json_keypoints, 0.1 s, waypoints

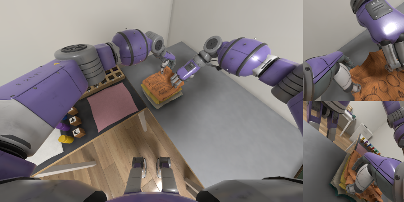R 483 -163 108, 10 9 -99, -47 88 3, 50, tips 15 15 125, 21 79 125, 4 80 125, -13 80 122. L 589 -94 109, -3 4 -100, -56 82 5, 51, tips 15 -14 124, 21 -80 126, 4 -80 125, -13 -80 122. Base. Head 0 62. Camera 125 0 571, 47 0 -88, 0 -100 0
{"right": {"points": [470.6, -174.5, 227.0, 499.6, -194.1, 107.0, 466.3, -132.5, 109.3], "thumb": [15.2, 14.5, 124.5], "index": [21.1, 79.4, 125.3], "middle": [3.7, 79.9, 125.0], "ring": [-12.6, 79.8, 121.6]}, "left": {"points": [592.4, -98.8, 228.8, 569.0, -64.8, 110.7, 608.8, -123.1, 107.2], "thumb": [15.1, -14.1, 124.4], "index": [20.9, -79.6, 125.6], "middle": [3.8, -79.9, 125.4], "ring": [-12.6, -80.3, 121.8]}, "base": [0.0, 0.0, 0.000], "head": [-0.001, 1.083]}

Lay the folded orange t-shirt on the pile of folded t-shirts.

{"right": {"points": [476.8, -181.0, 231.0, 509.0, -206.4, 110.5, 468.8, -132.2, 113.8], "thumb": [15.2, 6.5, 124.5], "index": [21.1, 86.4, 125.3], "middle": [3.7, 86.9, 125.0], "ring": [-12.6, 87.6, 121.6]}, "left": {"points": [596.3, -104.8, 232.8, 569.2, -65.3, 115.0, 616.6, -134.6, 110.9], "thumb": [15.1, -7.1, 124.4], "index": [20.9, -86.6, 125.6], "middle": [3.8, -86.9, 125.4], "ring": [-12.6, -87.3, 121.8]}, "base": [-0.1, 0.5, 0.001], "head": [-0.004, 1.079]}
